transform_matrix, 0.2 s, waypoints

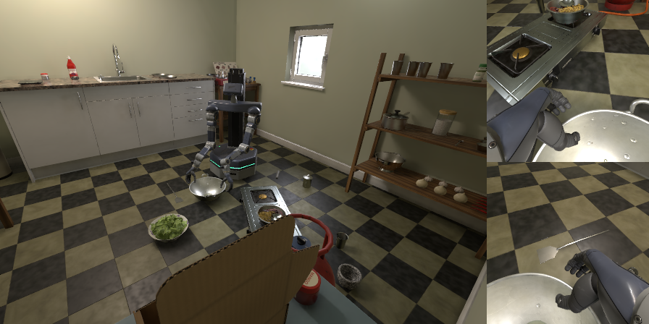R 536 -298 134, 46 27 -85, -1 -95 -31, 50, tips 15 14 124, 21 79 125, 4 80 125, -13 80 122, -28 82 109. L 589 26 134, 35 -40 -85, -30 -90 31, 50, tips 15 -14 124, 21 -79 126, 4 -80 125, -13 -80 122, -28 -82 109. Base. Camera 2266 421 1241, -89 -12 -44, -15 99 3
right matrix: 0.889 -0.005 0.458 0.536 -0.145 -0.952 0.270 -0.298 0.435 -0.306 -0.847 0.134; gripper: 0.050; thumb: 0.015 0.014 0.124; index: 0.021 0.079 0.125; middle: 0.004 0.080 0.125; ring: -0.013 0.080 0.122; little: -0.028 0.082 0.109
left matrix: 0.889 -0.296 0.349 0.589 -0.143 -0.904 -0.403 0.026 0.435 0.308 -0.846 0.134; gripper: 0.050; thumb: 0.015 -0.014 0.124; index: 0.021 -0.079 0.126; middle: 0.004 -0.080 0.125; ring: -0.013 -0.080 0.122; little: -0.028 -0.082 0.109
base: 0.000 0.000 0.000

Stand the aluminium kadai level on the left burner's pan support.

right matrix: 0.889 -0.005 0.458 0.536 -0.145 -0.952 0.270 -0.293 0.435 -0.306 -0.847 0.119
left matrix: 0.889 -0.296 0.350 0.589 -0.143 -0.904 -0.403 0.021 0.435 0.308 -0.846 0.119; little: -0.028 -0.081 0.109
